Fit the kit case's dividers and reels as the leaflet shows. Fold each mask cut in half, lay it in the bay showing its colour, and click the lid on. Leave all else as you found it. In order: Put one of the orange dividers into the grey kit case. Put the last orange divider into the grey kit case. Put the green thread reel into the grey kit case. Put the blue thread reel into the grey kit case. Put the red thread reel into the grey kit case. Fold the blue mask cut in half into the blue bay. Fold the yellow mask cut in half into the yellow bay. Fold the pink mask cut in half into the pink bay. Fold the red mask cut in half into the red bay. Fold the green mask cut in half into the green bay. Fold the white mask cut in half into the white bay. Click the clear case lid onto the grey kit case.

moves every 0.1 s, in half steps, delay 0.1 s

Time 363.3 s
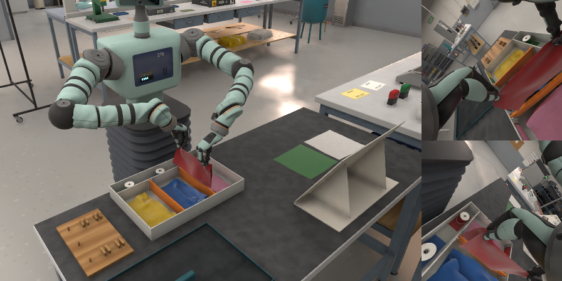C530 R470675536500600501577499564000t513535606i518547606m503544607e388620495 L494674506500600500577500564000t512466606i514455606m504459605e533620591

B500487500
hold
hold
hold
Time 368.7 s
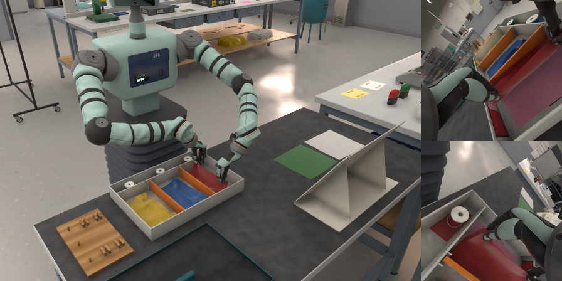C530 R487700548494600495577508564000t513535606i518547606m503544607e410639501 L511700518494600495577508563000t512466606i514455606m504459605e533639603

R502506504498502502500 L504506504
R502508506498502502500 L502506504498500502500
R502508506498500502500 L500506506
R502506506498500502500 L500506506498498502500
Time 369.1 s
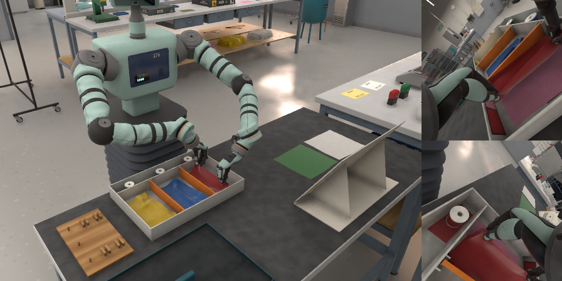C530 R488702549492599494577510563000t513535606i518547606m503544607e412640502 L512702519492599493577510563000t512466606i514455606m504459605e533640604

R502506506498500502500 L502506504498500502500
R504506506498500502500 L502506504498500502500
R504506506498500502500 L502508506498500502500
R502506504498500502500 L502508506498500502500
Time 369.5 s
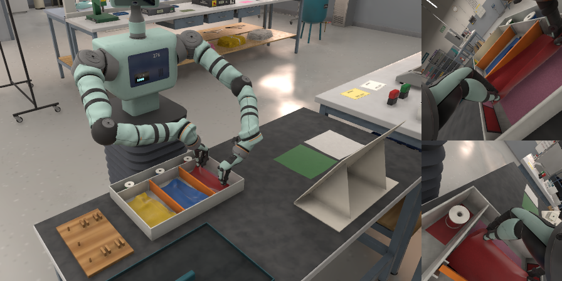C530 R489704550490599492577512563000t513535606i518547606m503544607e414640503 L513704519490599492577513563000t512466606i514455606m504459605e532641604

R502506504498500502500 L502506504498500502500
R504506506498500502500 L502504504498500502500
R504508506 L502506506498500502500
R502508506496500502500 L502508506
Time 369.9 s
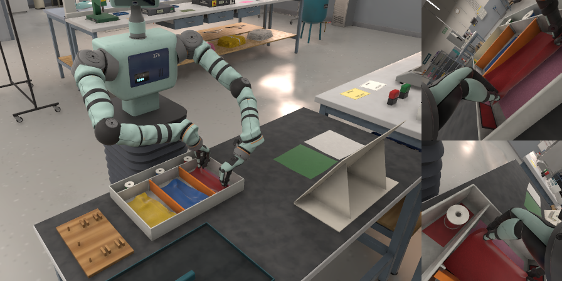C530 R490706551488599491577515563000t513535606i518547606m503544607e416641505 L514706520488599491576515563000t512466606i514455606m504459605e532643605

R502504506 L500506504498500502500
R500500504
hold
R498498500
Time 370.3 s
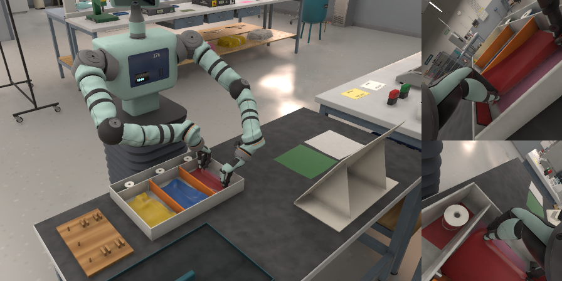C530 R490708552487599490576516562000t513535606i518547606m503544607e418642506 L514708521487599490576517563000t512466606i514455606m504459605e531645606

hold
hold
L500496502500500498500
R498496502502500498500 L502494504
R498494502 L504494506502500498500
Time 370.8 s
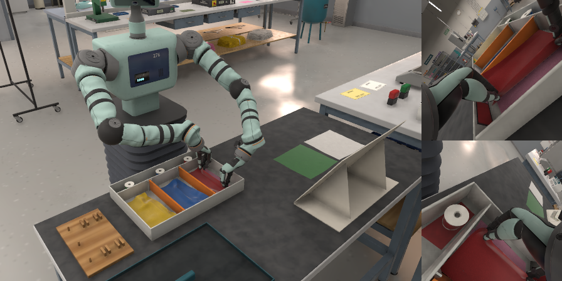C530 R490708551488599490576516562000t513535606i518547606m503544607e418642506 L514708521488599490576516563000t512466606i514455606m504459605e531645606

R498494502502500498500 L504492508504500496500
R500494502502500496500 L504492508
R500496502502500496500 L506494508502500496500
R498496502502500498500 L504494508502500496500
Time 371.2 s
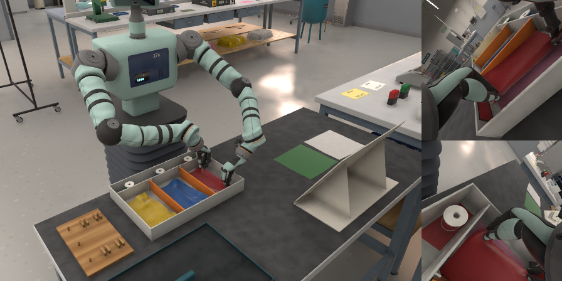C530 R491708552490599491577513563000t513535606i518547606m503544607e417642506 L516707522490599492577513563000t512466606i514455606m504459605e532644606

hold
hold
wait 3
Rt502520492i499489495m501492495 Lt503481492i502513494m500503497
R498496502t500506497i500498498m501501498 Lt502494497i503503498m499494500
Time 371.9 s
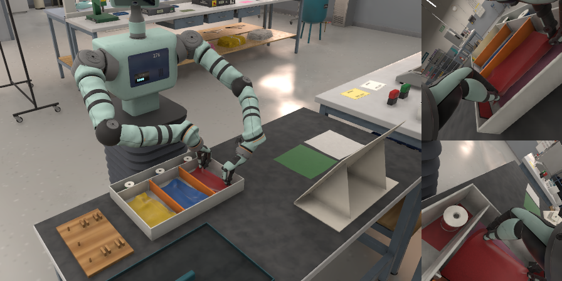C530 R491707552490599492577512563000t513535606i518547606m503544607e416642505 L516707522491599492577512563000t512466606i514455606m504459605e533643607

Rt500490499i500506499m501509498 Lt501507498i503492499m500488500
R498496500t500489499i501508500m501511500 Lt500511499i502490500m499488500
Rt500486498i500509500m501511499 Lt500513499i501488500m499489500
Rt500492499i500505500m500505500 Lt500508500i501494500m499494500
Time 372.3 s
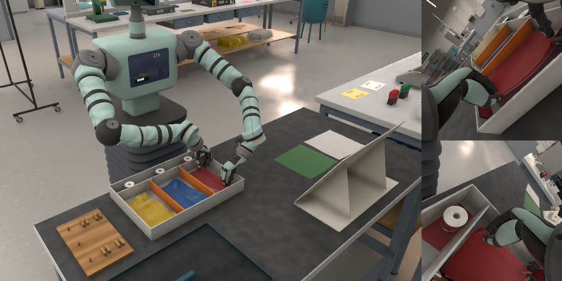C530 R491707552490599492577512563012t513528605i518553605m503553605e416642505 L516707522491599492577512563011t513472604i517448605m504448605e533643607

Rt500497500 Lt500503500m500498500
hold
L500496502
hold
R500496502m500502501 L498494502
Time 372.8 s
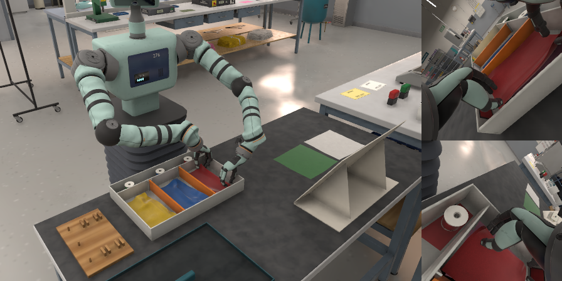C530 R491707551490599492577512563019t513523604i518556605m503554605e416642505 L517707522491599492577512563020t513477604i518444605m504445605e533643607

Rm500503501
R498494502
hold
R500494502 L498494502
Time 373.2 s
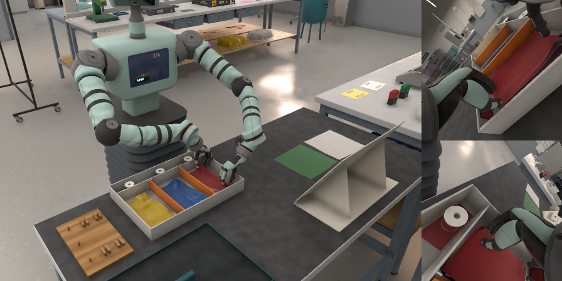C530 R490707552491599492577512563020t513523605i518556605m503556606e416642505 L516707522491599492577512563020t513477604i518444605m504445605e533643607

R500494502 L498492502
R500490502 L500490502
R502486504 L502486504
R502482504m500499500 L502480506
